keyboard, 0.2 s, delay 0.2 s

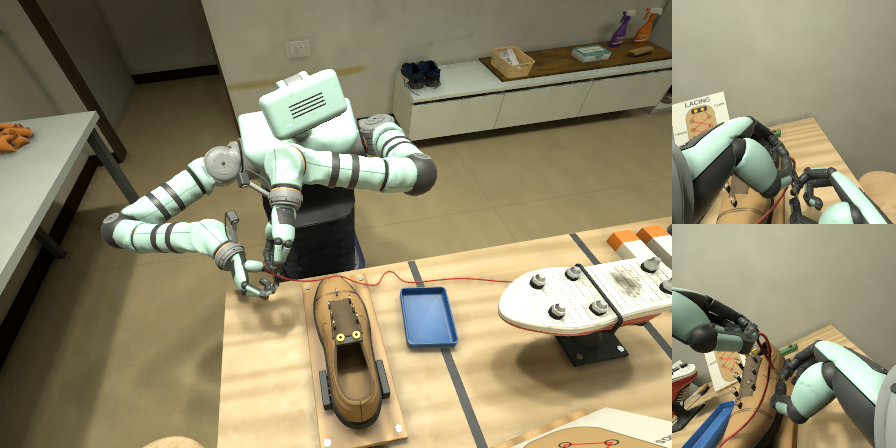R -144 592 382, 97 21 -11, -10 -6 -99, 0, tips 14 31 90, 16 45 92, 5 36 62. L -156 529 380, -41 79 -46, -44 27 86, 0, tips 15 -34 90, 16 -45 91, 5 -38 54. Base. Camera 705, -4 74 67, 100 6 0

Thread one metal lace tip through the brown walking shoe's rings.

R> index 0 -1 0 middle 0 0 -2
